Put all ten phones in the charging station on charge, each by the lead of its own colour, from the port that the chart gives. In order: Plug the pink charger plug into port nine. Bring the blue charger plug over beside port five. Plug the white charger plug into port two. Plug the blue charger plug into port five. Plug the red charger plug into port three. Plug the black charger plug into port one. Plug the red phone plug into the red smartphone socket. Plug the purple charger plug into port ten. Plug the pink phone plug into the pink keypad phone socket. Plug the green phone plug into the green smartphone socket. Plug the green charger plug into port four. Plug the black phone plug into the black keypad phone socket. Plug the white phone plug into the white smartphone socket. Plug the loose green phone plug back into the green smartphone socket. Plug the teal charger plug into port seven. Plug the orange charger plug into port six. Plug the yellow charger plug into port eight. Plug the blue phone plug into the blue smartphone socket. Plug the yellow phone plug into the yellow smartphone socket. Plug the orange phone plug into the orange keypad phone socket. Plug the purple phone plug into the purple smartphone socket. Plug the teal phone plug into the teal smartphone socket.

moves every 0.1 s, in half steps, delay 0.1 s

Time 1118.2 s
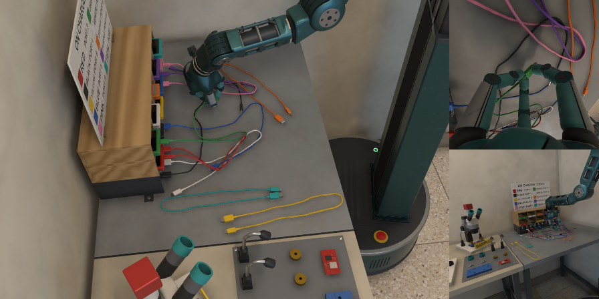C552 R475757494510599514597494476012t500491652i522513655m492504653e549690501

R494468490462540525500
R493476488456546523500
R493480488453546520500
R493482488451546517500
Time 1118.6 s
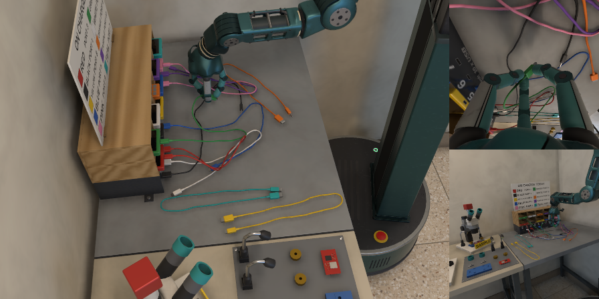C552 R473751491490597478584496445012t500491652i522513655m493504653e557693505

R494484486453548514500
R494486486451548511500
R494486486450546509500
R494486486450546507500
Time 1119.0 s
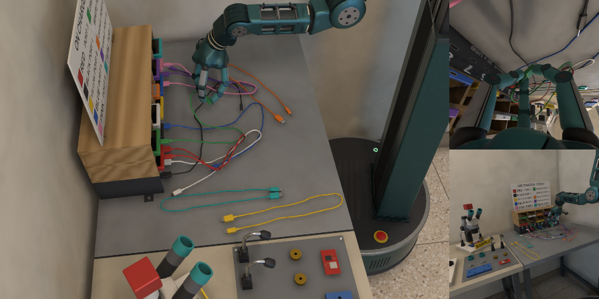C552 R471748487473585455564481426012t500491652i522513655m493504653e563694508

R494488486451548505500
R494490486449548502500
R494488484448546500500
R494488484447544497500
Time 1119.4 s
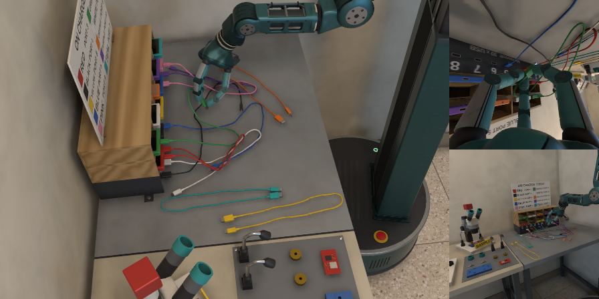C552 R469745484453564440537452420012t500491652i522513655m493504653e569695509

R494490484447544495500
R494490484448546494500
R495490482448546494500
R493488481448544492500
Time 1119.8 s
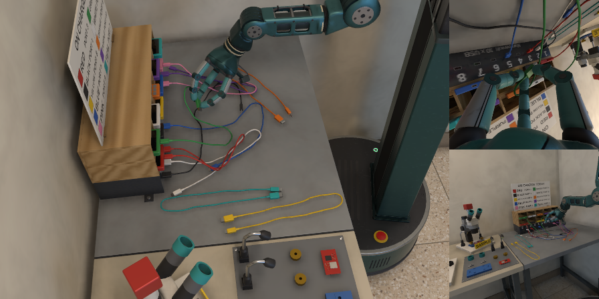C552 R467742480434542438510423437012t500491652i522513655m493504653e573695509

R493488481446542491500
R493488481445542489500
R493488481446542487500
R491486479446540485500
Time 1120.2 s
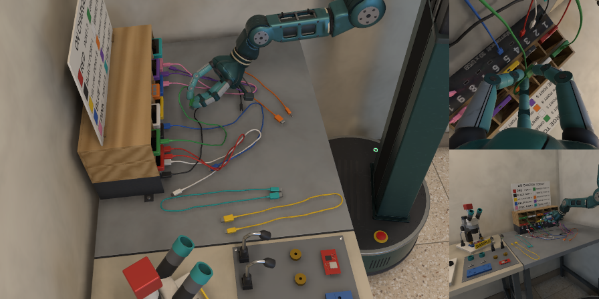C552 R465739476418525448488405472012t500491652i522513655m493504652e575696509

R491486479446540485500
R491486479447538483500
R491486479445538482500
R488482478445536480500
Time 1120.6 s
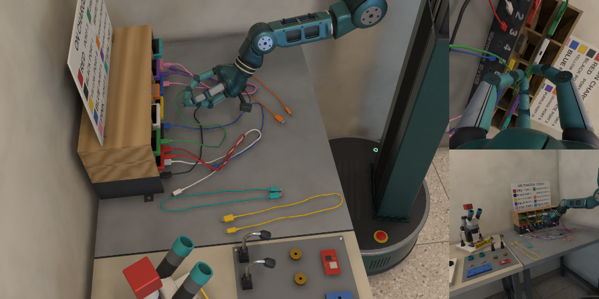C552 R463735472408519465475405516012t500491652i522513655m493504652e575696509

R486482475446536478500
R484480475444534478500
R484482477444534478500
R480480476444532476500
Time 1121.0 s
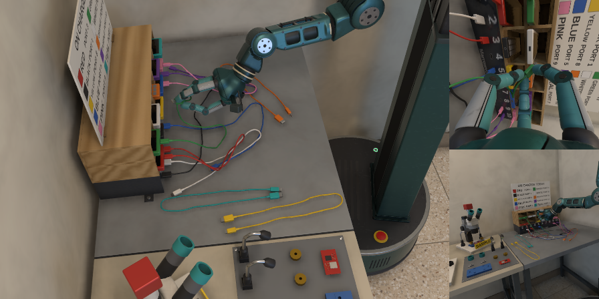C552 R459731467405525484471429564012t500491652i522513655m493504652e572695508

R476480475446530477500
R469484479458524480500
R465490484473516486500
R476494491
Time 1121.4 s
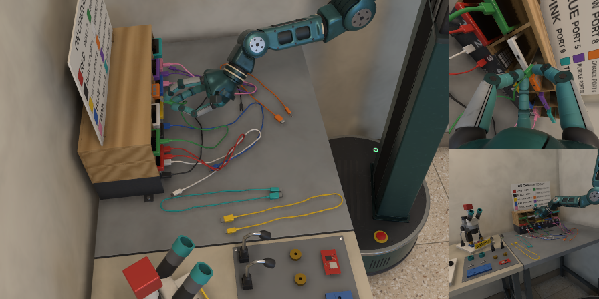C552 R453729463406533491474451584012t500491652i522513655m493504652e565695505

R492498498496502499500
hold
hold
hold
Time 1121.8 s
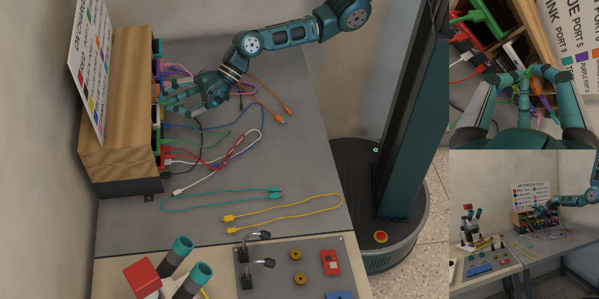C552 R453728463406533491475453585012t500491652i522513655m493504652e564694505

hold
hold
hold
hold
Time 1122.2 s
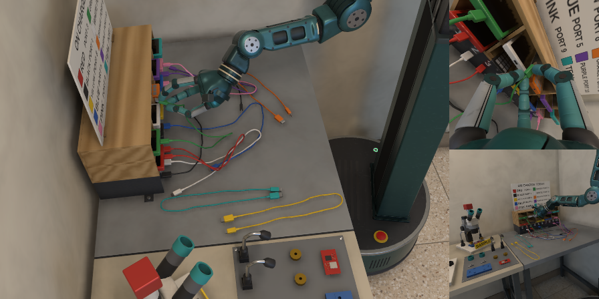C552 R452728463406533491475453585012t500491652i522513655m493504652e564694505

hold
hold
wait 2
R488498499501500498500
R478496498
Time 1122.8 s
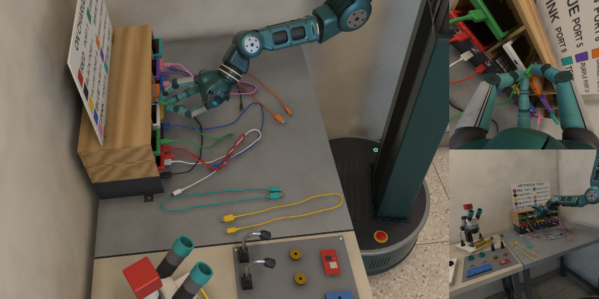C552 R452728463406534491475453584012t500491652i522513655m493504652e563694505

R482490499
R496486501
R504484501
R508482500
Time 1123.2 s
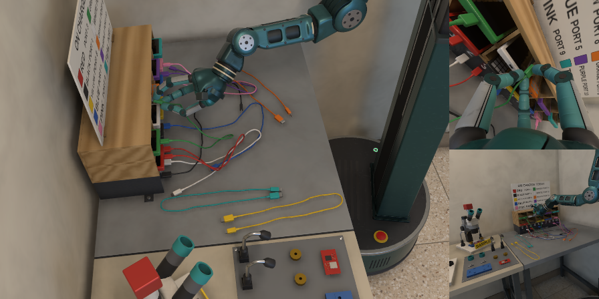C552 R450726463407534491475453584007t500492651i519511654m495503651e562694504

R508484500t500500501m498501501
R506484500i498499499
R504486501
R502488501
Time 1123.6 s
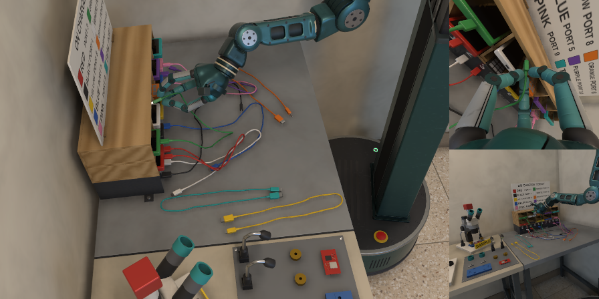C552 R451722463406534491475453584006t500491653i515509652m493504652e563694504

R502490501i499499500
hold
hold
R500498500
